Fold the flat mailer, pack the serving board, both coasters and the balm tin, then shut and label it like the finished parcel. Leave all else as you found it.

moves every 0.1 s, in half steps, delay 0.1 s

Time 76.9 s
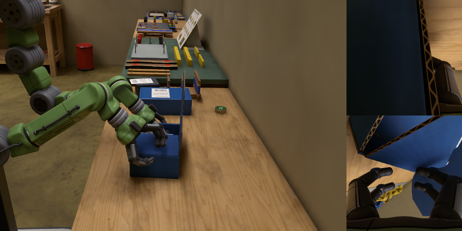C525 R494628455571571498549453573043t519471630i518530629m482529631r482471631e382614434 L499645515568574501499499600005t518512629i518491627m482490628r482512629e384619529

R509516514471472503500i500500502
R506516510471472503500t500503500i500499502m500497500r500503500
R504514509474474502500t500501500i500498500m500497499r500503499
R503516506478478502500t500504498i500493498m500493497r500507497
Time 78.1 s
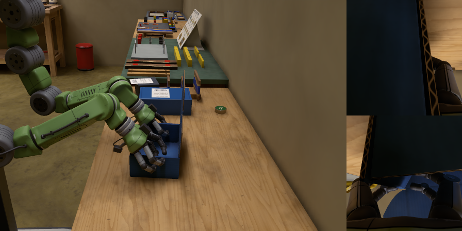C525 R497638460570572498508495600029t519478629i518522629m482519628r482480629e384614435 L499645515568574501499500600005t518512629i518491628m482490628r482512629e384619529

R502526501495494502500t500504499i500493499m500495499r500506499
R502524501496496500500t500505499i500493498m500495499r500507498
R501514498t500505499i500493498m500495499r500509498
R499508493t500505499i500492498m500495499r500510497
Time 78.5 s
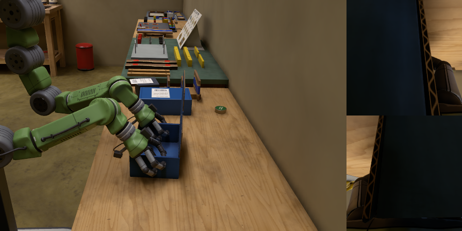C525 R497642459570572498503499600021t519482629i518519628m482514627r482482628e384615435 L499645515568574501499500600005t518512629i518491628m482490628r482512629e384619529

R500506491i500490497m500496499
R501504489i500488496m500495498r500510496
R501504489t500504498i500486494m500493496
R503504490497500501500t500505498m500492496r500510495
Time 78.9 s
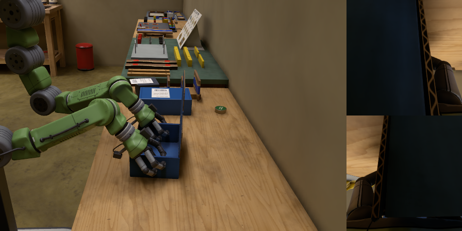C525 R497642459570572499503499600021t519484629i518520629m482513628r482484629e383615435 L499645515568574501498500600005t518512629i518491628m482490628r482511629e384619529

Ri500484493m500491495r500511495
Rt500505497i500483492m500490494r500511494
R501502489i500482491m500489494r500512493
Rt500505497r500513493
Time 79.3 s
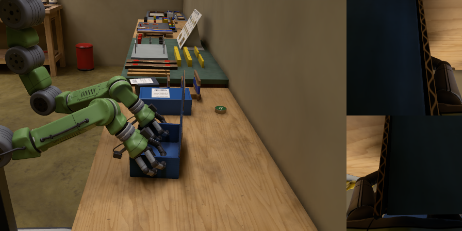C525 R497642459569572499502499600020t519485629i518521630m482513628r482485629e383615435 L499645515568574501498500600005t518512629i518491628m482490628r482511629e384619529

Rt500506497i500481490m500488493
Ri500480489m500487492r500514492
Rt500507496m500486492r500515492
Ri500479488m500485491r500515491
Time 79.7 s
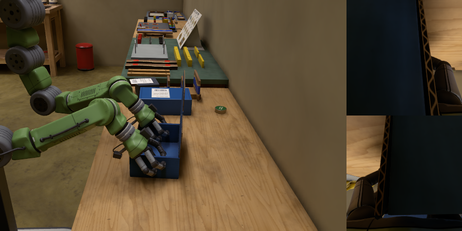C525 R497642459569572499502499600019t519485629i518521630m482513628r482485629e383615435 L499645515568574501498500600005t518512629i518491628m482490628r482511629e384619529

Ri500478488r500516491
Rt499507495m500484490r500516490
Rt499507496r500516490
Rm500485491r500516490
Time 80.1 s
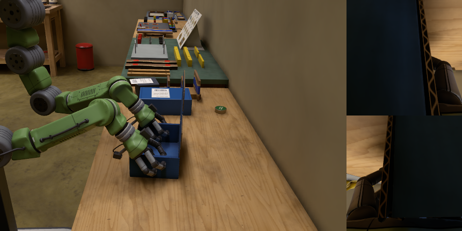C525 R497642458570572498503499600011t519487628i518514628m482512626r482487628e383615435 L499645515568574501499500600005t518512629i518491628m482490628r482511629e384619529

R500498496502496501500t500510497i500485493m500481491r500519490
R501496498506494501500t500511496m500481490r500520489
R501496498507494499500i500484491m500480488r500521487
R501498498507492499500t501511493i500483489m500479486
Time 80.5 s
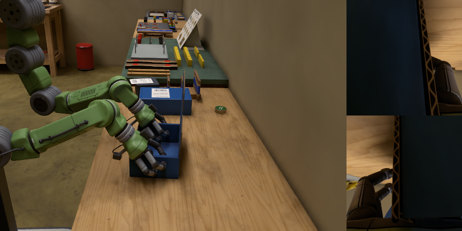C525 R497642458569572501501498600005t518489628i518510627m482510627r482489628e383615434 L499645515568574501499500600005t518512629i518491628m482490628r482511629e384619529

R501498498509490500500i500482487m500478484r500522484
R501498498513488500500t500512492i500481486m500477483r500522483
R501498498516486500500i500480486m500477482r500523483
R500498500512488499500t499513491i500479485m500476481r500524482
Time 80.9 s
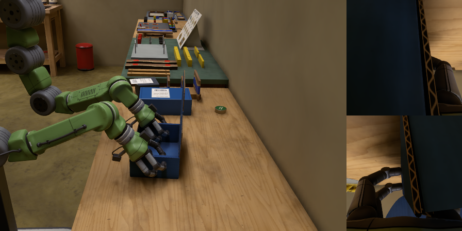C525 R497642458569572510494491599005t519490629i518511628m482511628r482489629e381615434 L499645515568574501498500600005t518512629i518491628m482490628r482511629e384619529

R501498498503498499500i500479484m500475480
R501498498496506500500
R499498497491508500500
R500498496491508500500
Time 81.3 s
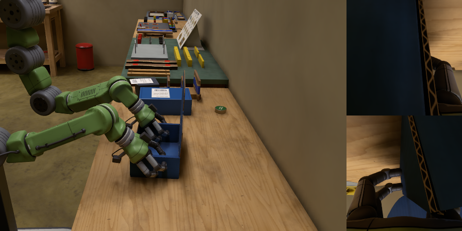C525 R497642458569571514492489599005t518490629i518511628m482511628r482489628e381615434 L499645515568574501498500600005t518512629i518491628m482490628r482511629e384619529

R500500496490508501500
R500500496490510501500
R500500496491510500500
R501500494491508500500
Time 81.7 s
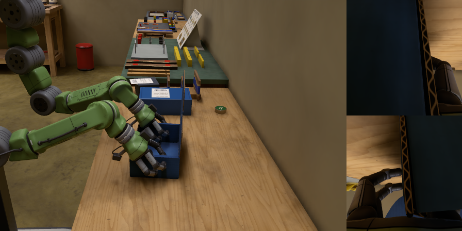C525 R497642458569572505497495600005t518490629i518511628m482511628r482489629e382615434 L499645515568574501498500600005t518512629i518491628m482490628r482511629e384619529

hold
R501500494497502501500t501513491i500479486m500475480
hold
hold
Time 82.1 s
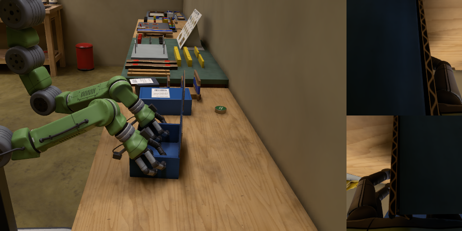C525 R497642457569572499502500600005t518490629i518510628m482511628r482489629e383615435 L499645515568574501498500600005t518512629i518491628m482490628r482511629e384619529

R503512495t500511492i500481488m500478483r500522483
R502524496t500508494i499485491m500481487r500518487
R499534497t500506496i499488494m500484489r499516489 Li500506496m500509495r500491496
R499546497t500507495m500487493r500514491
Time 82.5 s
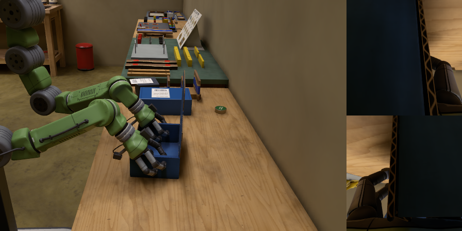C525 R497642457570572498502500600005t518490629i518511628m482511627r482489629e383615435 L499645515568574501498500600005t518512629i518491628m482490628r482511629e384619529

R498558499t500506496i500490495m500489495r500512493
R498564499t500505497i500491496m500490496r500511494
R498556499i500492496r500511495
Rt500505498i500493497m500491497r500510496
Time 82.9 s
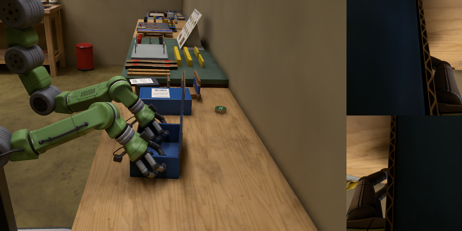C525 R498644458571571498502500600005t518489628i518510627m482510627r482489628e383615435 L499645515568574502498499600005t518512629i518491628m482490628r482511629e384619529

Rt500504498
Ri500494497m500492497
Rt500504498m500493497r500509496 Li500506497m500508496r500492496
R499542497t500502499i500497499m500497499r500504498 L499516502t500498499i500503499m500504498r500496498
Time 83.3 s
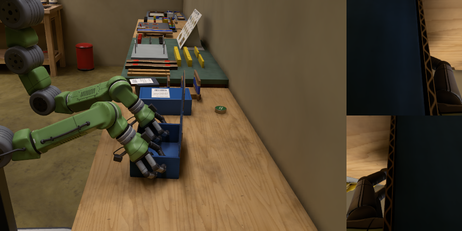C525 R497645458568573498502500600005t518489628i518510627m482510627r482489628e384615435 L498645515568574502498499600005t518512629i518491628m482490628r482511629e384619529

R499534497t500499500i500500501m500499500r500501500 L500512500498502495500t500501500i500499500m500500501r500500501
R501526498i500501500m500501500r500499500 L500506500498504495500m500499500r500501500
R501516498t500498500i500502500m500502500r500498500 L502502501t500502500i500498500m500498500r500502500
R501508498t500498500i500503500m500503500r500498500 L503500499500504496500t500502500i500497500m500497500r500502500
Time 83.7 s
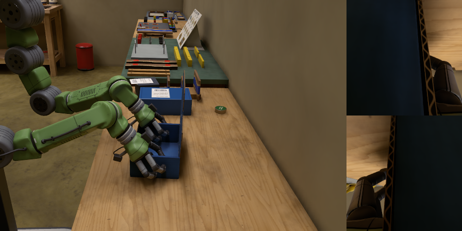C525 R497645458567574499502500600007t518487628i518510628m482510627r482488628e384615435 L498645515568574501499500600008t518513629i518490628m482489629r482512630e384619529

R501498498t500500499i500501500m500501500r500500499 L503496499500506496500t500500499i500499500m500499500r500500499
R502480501t500495501i500506501m500506501r500495501 L501480498t500505500i500494501m500494501r500506500
R502458501t500497502i500504502m500504502r500496502 L500460500t500503501m500495501
R500430500t500493502i500508502m500508502r500493502 L498434499t500506501i500492502m500493501r500508501
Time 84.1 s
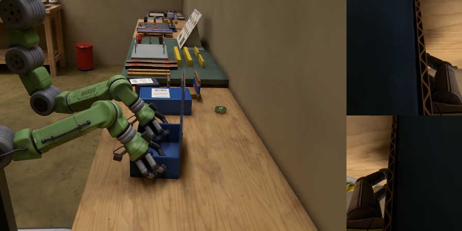C525 R498644458568574498502500600011t518485628i518513628m482513628r482486628e384615435 L499643515569573499502500600012t518515629i518487628m482487629r482514629e384619530

R496412498t500490502i500512502m500512502r500489502 L496414498t500510503i500489502m500489501r500510501
R497404501500500500500t500488502i500513501m500513501r500488501 L498406499501500503500t500512502i500487502m500488501r500511501e541486491
R498408499500500504500m500510501e536470513 L500408500499500506500i500490501m500490501e556484489
R500434500501500507500 L500432500499500506500
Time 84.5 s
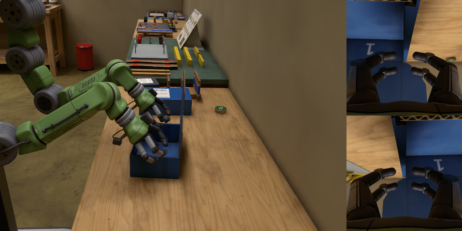C525 R498629458569572498502500600029t518477630i518522630m482522630r482478630e387612436 L499629514569572499502500600029t518523631i518478630m482478630r482523630e389617529

R500466500 L500464500
R499488502t500500499r500499500 L500488500t500500499
L498496499502500501500
R497498501
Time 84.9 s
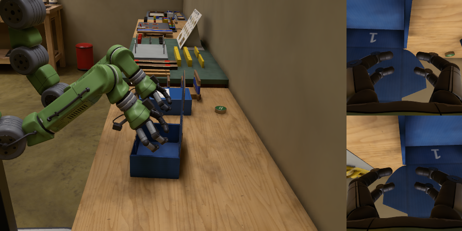C525 R498618458567575499502500600043t518470632i518529630m482530630r482471631e392608438 L499617514567574498502500600044t518530632i518471631m482471631r482530631e395614527

L497500501
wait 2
R498500499
L496500503
hold
